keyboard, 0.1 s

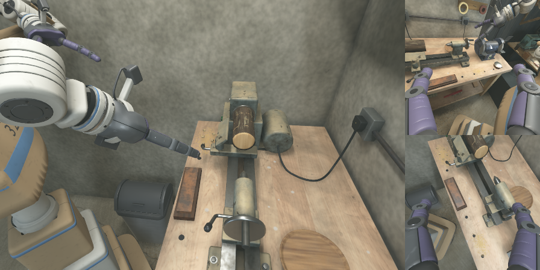R -88 263 331, 39 75 53, 83 -4 -55, 126, tips 0 -74 146, 0 74 147. L -349 168 564, 72 36 -59, -52 -29 -81, 126, tips 0 75 146, 0 -74 147. Camera 665, -2 61 80, 100 4 0

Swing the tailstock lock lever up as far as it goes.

R> d1
